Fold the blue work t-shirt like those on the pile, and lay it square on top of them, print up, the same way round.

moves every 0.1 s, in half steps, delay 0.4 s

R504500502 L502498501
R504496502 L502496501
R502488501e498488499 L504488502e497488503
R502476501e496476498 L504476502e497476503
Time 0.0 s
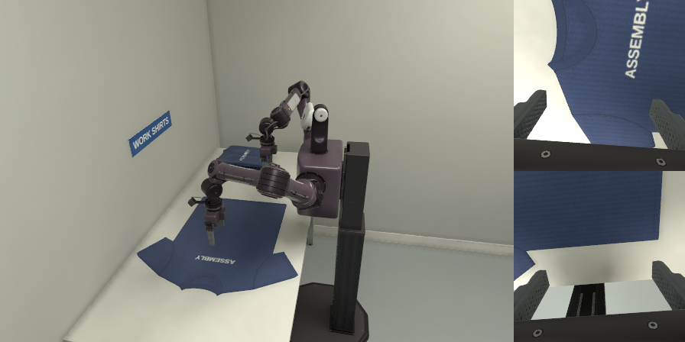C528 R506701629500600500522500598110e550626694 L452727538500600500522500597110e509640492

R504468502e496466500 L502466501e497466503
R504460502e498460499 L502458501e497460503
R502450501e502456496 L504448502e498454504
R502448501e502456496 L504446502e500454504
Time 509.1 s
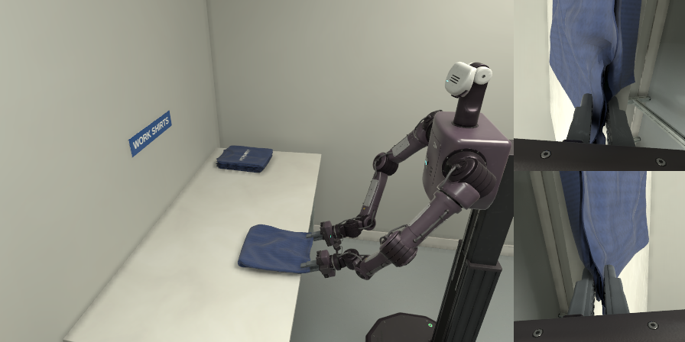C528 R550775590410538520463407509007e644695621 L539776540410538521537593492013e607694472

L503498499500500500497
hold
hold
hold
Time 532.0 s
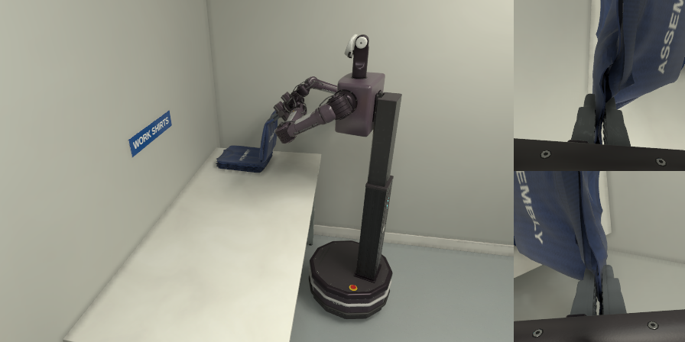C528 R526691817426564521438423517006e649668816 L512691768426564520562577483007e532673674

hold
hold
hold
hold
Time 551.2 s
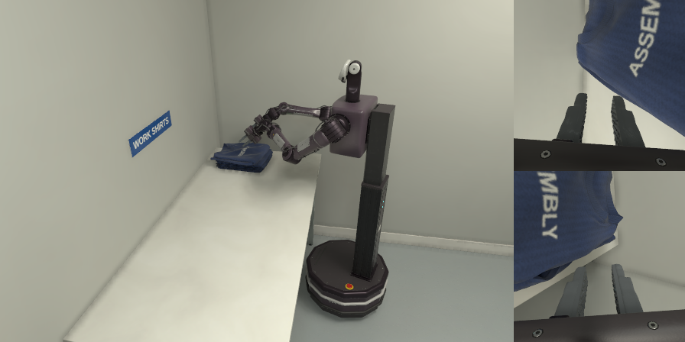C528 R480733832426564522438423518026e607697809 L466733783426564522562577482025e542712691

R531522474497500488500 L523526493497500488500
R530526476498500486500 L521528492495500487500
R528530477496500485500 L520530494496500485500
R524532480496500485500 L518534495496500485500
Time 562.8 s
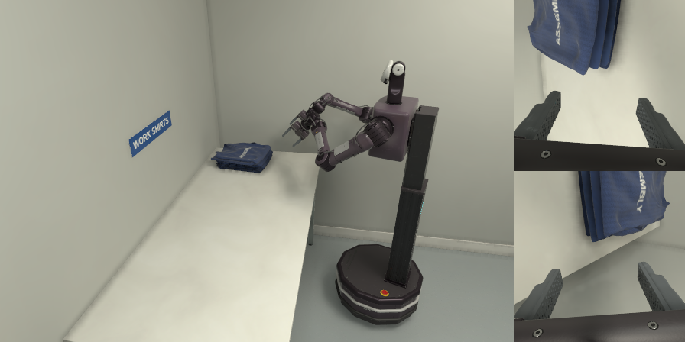C528 R554722810433572520431430521080e671698801 L540722761434572520569569480080e584712668

done
